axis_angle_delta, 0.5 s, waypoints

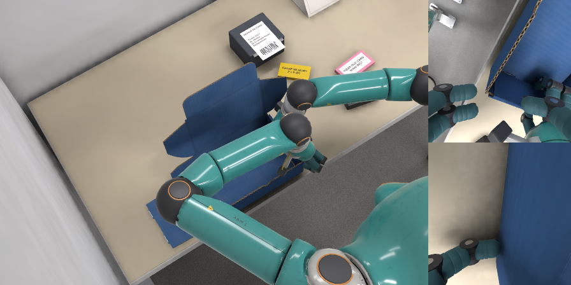R 518 35 806, 15 19 -97, -15 97 16, 7, tips 0 -8 126, 12 19 132, -12 15 131. L 407 52 896, 15 -17 -98, 89 45 6, 45, tips 0 31 129, 12 -31 130, -12 -30 130. Base. Camera -159 493 2315, 44 -18 -88, -52 -85 -9

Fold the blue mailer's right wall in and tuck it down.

right position: 0.0 0.0 -0.1; rotation: -0.57 0.38 0.73 0.2; gripper: 0.0; thumb: 0.0 0.4 -0.2; index: 0.0 -0.1 0.0; middle: 0.0 -0.3 -0.2
left position: -0.1 -2.2 -0.5; rotation: -0.56 -0.12 0.82 1.6; gripper: 4.5; thumb: 0.0 0.0 0.0; index: 0.0 0.0 0.0; middle: 0.0 0.0 0.0
base: 0.0 0.0 0.0
